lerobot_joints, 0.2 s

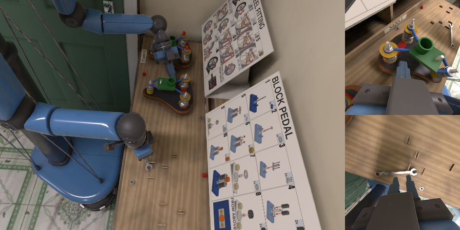R joints 7 -9 113 8 -97 -35, 405 -227 94, 14 11 -98, 49 -87 -3, 22. L joints 9 -3 92 45 -74 -76, 495 125 81, 37 -63 -68, -87 -50 0, 0. Torso joints 815. Base. Camera 432 -544 865, 7 52 -85, 99 3 11
{"right_j1.pos": 7.1, "right_j2.pos": -9.1, "right_j3.pos": 112.7, "right_j4.pos": 7.5, "right_j5.pos": -96.5, "right_j6.pos": -34.7, "right_grip.pos": 23, "left_j1.pos": 8.6, "left_j2.pos": -2.6, "left_j3.pos": 91.9, "left_j4.pos": 45.0, "left_j5.pos": -74.1, "left_j6.pos": -75.7, "left_grip.pos": 0, "t1.pos": 815.0, "forward.pos": 0.0, "left.pos": 0.0, "turn_left.pos": 0.0}

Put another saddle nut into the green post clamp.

{"right_j1.pos": 14.3, "right_j2.pos": -8.1, "right_j3.pos": 111.6, "right_j4.pos": 2.1, "right_j5.pos": -101.6, "right_j6.pos": -54.9, "right_grip.pos": 23, "left_j1.pos": 7.5, "left_j2.pos": -1.9, "left_j3.pos": 89.1, "left_j4.pos": 45.2, "left_j5.pos": -71.8, "left_j6.pos": -76.6, "left_grip.pos": 0, "t1.pos": 815.0, "forward.pos": 0.0, "left.pos": 0.1, "turn_left.pos": 0.0}
